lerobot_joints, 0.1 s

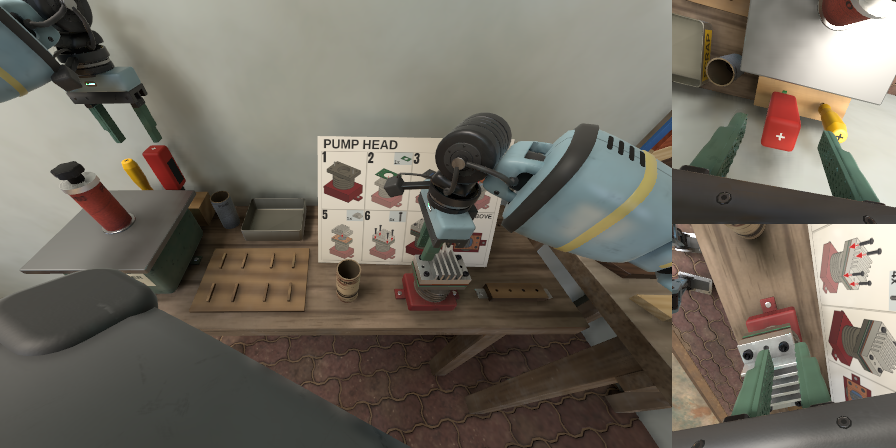R joints 115 13 -84 86 -93 95 -40, 515 -11 931, 0 1 -100, 92 39 1, 22. L joints 145 76 -101 73 -88 106 -158, 462 615 1051, 1 0 -100, -43 90 0, 68. Torso joints 393. Base. Head 24 47. Camera 192 32 1296, 62 28 -73, 41 -91 0
{"right_j1.pos": 115.1, "right_j2.pos": 12.8, "right_j3.pos": -83.6, "right_j4.pos": 86.3, "right_j5.pos": -93.1, "right_j6.pos": 95.1, "right_j7.pos": -40.0, "right_grip.pos": 20, "left_j1.pos": 145.0, "left_j2.pos": 75.6, "left_j3.pos": -100.8, "left_j4.pos": 72.5, "left_j5.pos": -88.3, "left_j6.pos": 106.3, "left_j7.pos": -158.2, "left_grip.pos": 61, "t1.pos": 392.9, "forward.pos": 0.0, "left.pos": 0.0, "turn_left.pos": 0.0, "pan.pos": 24.0, "tilt.pos": 47.0}

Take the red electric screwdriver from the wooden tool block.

{"right_j1.pos": 117.8, "right_j2.pos": 14.6, "right_j3.pos": -81.4, "right_j4.pos": 87.0, "right_j5.pos": -90.5, "right_j6.pos": 98.0, "right_j7.pos": -40.9, "right_grip.pos": 20, "left_j1.pos": 145.1, "left_j2.pos": 75.6, "left_j3.pos": -100.8, "left_j4.pos": 72.6, "left_j5.pos": -88.3, "left_j6.pos": 106.3, "left_j7.pos": -158.1, "left_grip.pos": 61, "t1.pos": 393.0, "forward.pos": 0.0, "left.pos": 0.0, "turn_left.pos": 0.0, "pan.pos": 24.0, "tilt.pos": 47.0}
